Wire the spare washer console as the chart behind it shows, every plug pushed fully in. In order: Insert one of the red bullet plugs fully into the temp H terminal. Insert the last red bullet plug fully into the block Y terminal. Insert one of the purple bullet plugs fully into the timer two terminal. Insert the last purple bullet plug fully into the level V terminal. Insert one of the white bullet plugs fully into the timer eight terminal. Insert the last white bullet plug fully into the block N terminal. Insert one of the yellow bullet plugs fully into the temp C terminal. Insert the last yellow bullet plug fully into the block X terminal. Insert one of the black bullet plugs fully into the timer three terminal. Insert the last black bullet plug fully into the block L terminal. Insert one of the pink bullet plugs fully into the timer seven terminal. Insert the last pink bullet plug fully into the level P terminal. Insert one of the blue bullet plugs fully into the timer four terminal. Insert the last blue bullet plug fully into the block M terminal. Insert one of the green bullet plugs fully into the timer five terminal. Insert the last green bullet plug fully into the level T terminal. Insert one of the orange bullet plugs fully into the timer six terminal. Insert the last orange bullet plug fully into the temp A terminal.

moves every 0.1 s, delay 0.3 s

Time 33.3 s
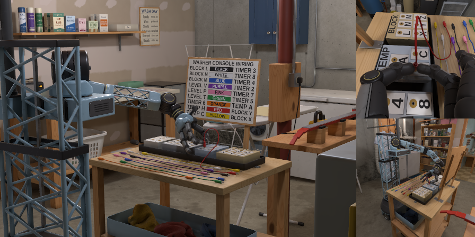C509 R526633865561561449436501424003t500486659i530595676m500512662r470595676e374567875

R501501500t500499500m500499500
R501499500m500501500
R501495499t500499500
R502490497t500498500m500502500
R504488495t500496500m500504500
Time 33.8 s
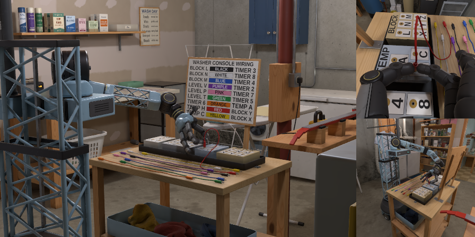C509 R526633865561561449436501424004t500485659i530595676m500512662r470595676e374567875

R506490494t500503499i500530481m500495498r500530481
R504495495t500506499m500493498
R502499498499500500500
Rt500505499m500494499
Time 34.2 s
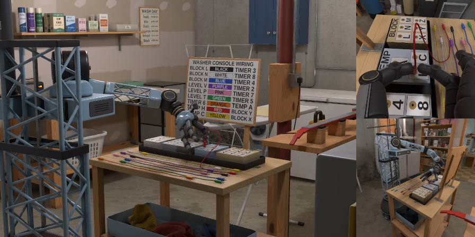C509 R528630864561561450436501423008t500483659i530595676m500515662r470595676e374565875

R500501500t500500499m500493499
Rt500508494i500499501m500486491r500499501
R500502500t500517488i500495504m500474480r500495504
Rt500523483i500492507m500468472r500491507
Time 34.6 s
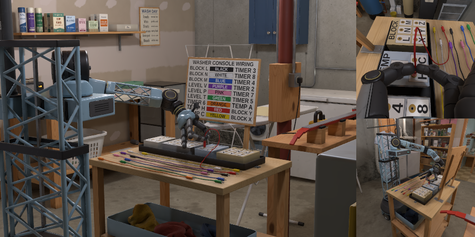C509 R528629863561561449436500424000t500487659i530624658m500510662r470624658e375564876

R500503500t500518488i500492506m500473479r500492507
R500504499t500514491i500492506m500477484r500492506
R500507499t500512493i500492506m500480487r500492506
R500509499t500510494i500492505m500483490r500494504
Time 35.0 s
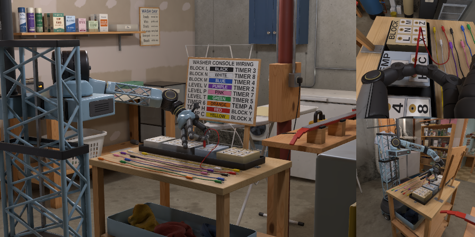C509 R528629863561561449436500423000t500489656i530619662m500506658r470618663e375564876

R500510499t500508496i500495503m500487493
R501510499t500506497i500500499m500490495r500500499
R500510499t500504499i500502498m500494498
R500512499t500502500i500505497m500496499r500504497
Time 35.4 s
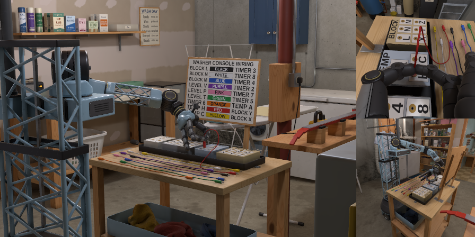C509 R528630863561561449436501423000t500489657i530609669m500506659r470610669e375565875

R500514499i500506496r500506496
hold
Rt500504499i500504497r500504497
Rm500493498
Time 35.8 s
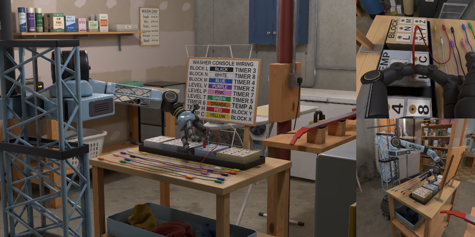C509 R528631863561561449436501423000t500488657i530612667m500507659r470611667e375565875

hold
Rt500506499i500500501m500492497
R499509499i500499501m500491497r500499501
R499506499
R499504499t500505499m500492497
R500502499t500499500i500504497m500501499r500504497
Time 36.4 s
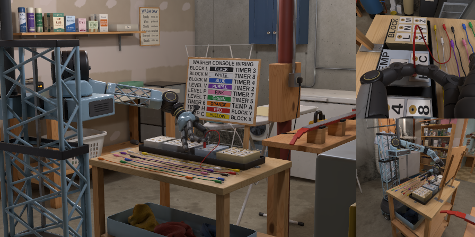C509 R529631863561561450436501423000t500487656i530617663m500508659r470616664e376565875

R500501499t500493501i500508493m500510501r500508494
R501499499t500490501i500509493m500513501r500509493
R498496501t500490501m500513501
R494492504t500494500m500507500
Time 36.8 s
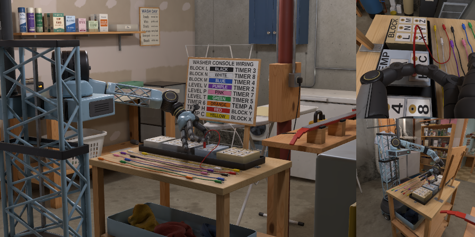C509 R528631863561561449436501424000t500487657i530616664m500508659r470616664e375565876

R489486507t500498500m500502500
R485478508
R489469499501500501500
R497462483501500503500e494470504
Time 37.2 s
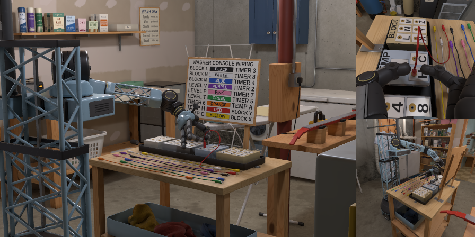C509 R527629864561561449436500423020t500477658i530625657m500521660r470624657e374564875

R509465464502501504500e507462507
R516476452503501506500e516459508
R518489446503500507500e527457509
R518497445503500507500
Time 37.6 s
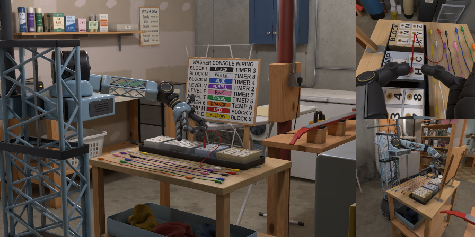C509 R523618863560562450436500423020t500477658i530625657m500521660r470624657e370556876

R518504445503500507500
R519505446504500507500
R519511446503500507500
R519516447503500507500
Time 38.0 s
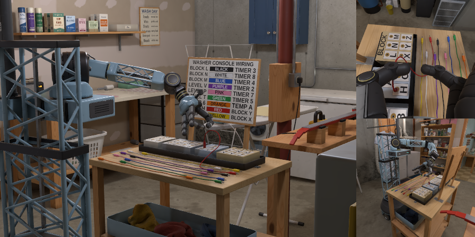C509 R529612846555569452436498423020t500477658i530625657m500521660r470624657e379539879

R517522451503501507500
R515527457504501507500e559478493
R512529466504500507500
R508528476504500507500
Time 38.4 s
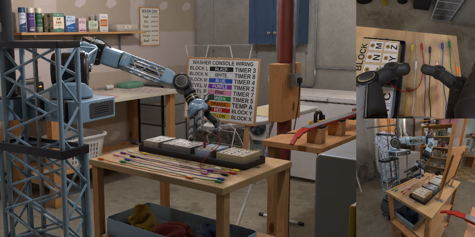C509 R537617822547577456437495423020t500477658i530625657m500521660r470624657e399523879

R505522485503500507500
R503514491503500506500
R502507495502500504500
R501503498
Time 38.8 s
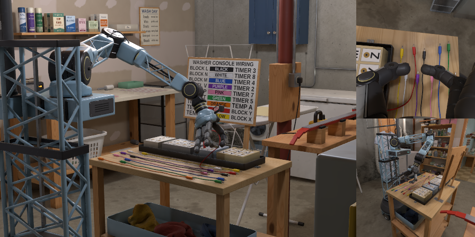C509 R542628807539583460437493423020t500477658i530625657m500521660r470624657e421516876

hold
hold
hold
R504505497498497498500
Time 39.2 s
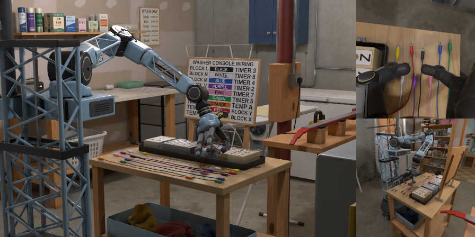C509 R543632805534586462437491423020t500477658i530625657m500521660r470624657e428514874

R507511496496494494500
R509516495493491491500
R510516496492489489500
R508514496493490490500e503506500
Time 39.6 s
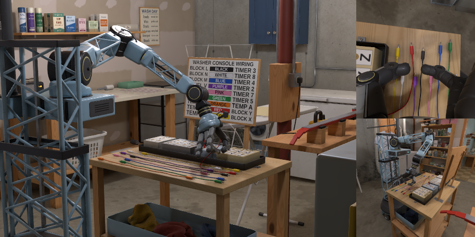C509 R543632805534586463437491423020t500477658i530625657m500521660r470624657e429514874

R505511495494493492500e503503500
R503509495495495493500e494518504
R504509497495495494500e484536508
R504509497495494494500e471556511
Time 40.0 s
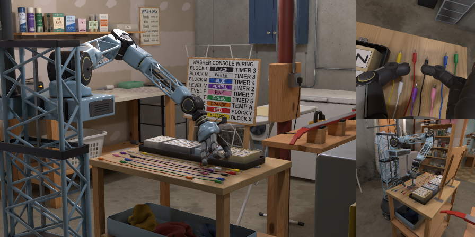C509 R547638803551577460448491415020t500477658i530625657m500521660r470624657e429518874

R505509498495494494500
R504509497496494493500e463569506
R505510498496493493500e465569501
R505514497495493493500e468570496
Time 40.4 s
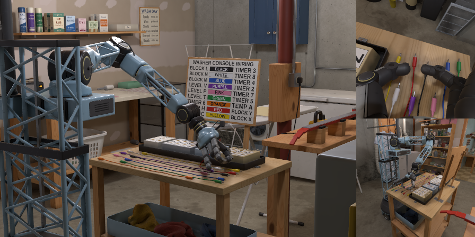C509 R549642801560569459453489412020t500477658i530625657m500521660r470624657e424530877

R505517497495493493500e472565492
R503518498497496495500e481546493
R501512499
R502506498
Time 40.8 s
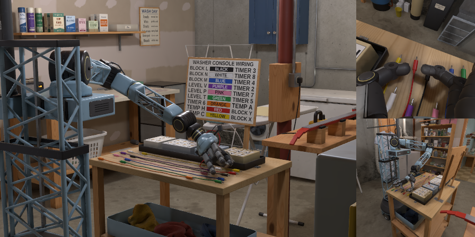C509 R551646800569561461460487409020t500477658i530625657m500521660r470624657e411556878

R504503497
R506501497r500499501
R506501498t500503500m500498500r500500499
R503503498t500506500m500495500
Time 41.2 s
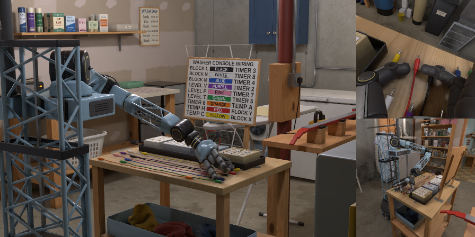C509 R552651799573557462463486408020t500477658i530625657m500521660r470625657e407568876

R501505499t500505500r500501499
Rt500504500m500495500
Rt500503500m500495500
Rt500503500m500495500
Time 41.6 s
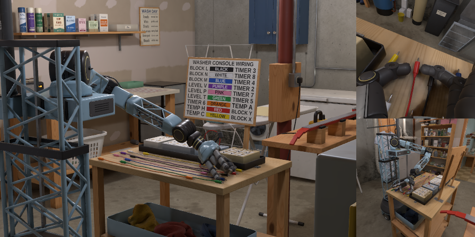C509 R554652798573557462463486408017t500479658i530625657m500519660r470623658e409569875

Rt500504500m500495500
Rt500505500m500495500
Rt500500499m500499500
Rt500508495i500497502m500486491r500498501
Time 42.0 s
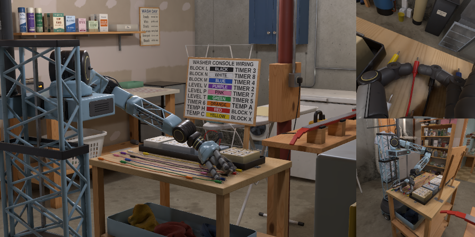C509 R554652798573557462463486408008t500482658i530625657m500513660r470624658e409570875

Rt500515489i500494505m500474481r500495504
Rt500521485i500493506m500467473r500491507
Rt500522485i500492506m500466473r500490508
Ri500492506r500489508
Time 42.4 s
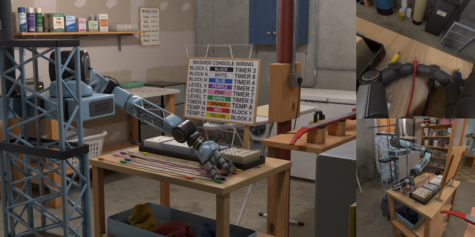C509 R554652798573557462463486408004t500484658i530624658m500512661r470624658e409569875

Rt500523484i500492506r500490508
R501504501i500492505m500466472r500491507
Rt500523484i500492505m500465471r500492506
Ri500492505
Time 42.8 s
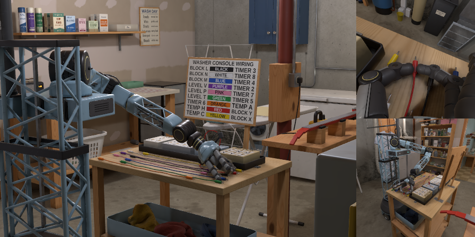C509 R554652798572557461462484409004t500484658i530615665m500511661r470618663e410567876

Ri500492505
Ri500492504r500491506
R500503501
R500502501
